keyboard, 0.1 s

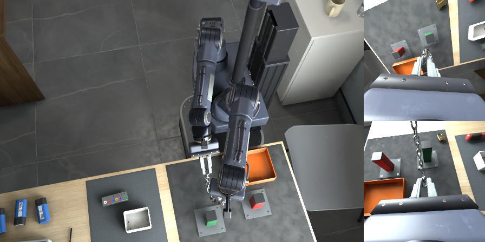R 97 1406 461, 14 69 -71, -98 1 -18, 14. L 144 1266 317, 0 100 0, -98 0 19, 14. Camera 2319, 0 90 43, 100 0 0

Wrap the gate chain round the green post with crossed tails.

R> d2 r7 s8 q1 x14 L> d6 r5 s5 e1 x14
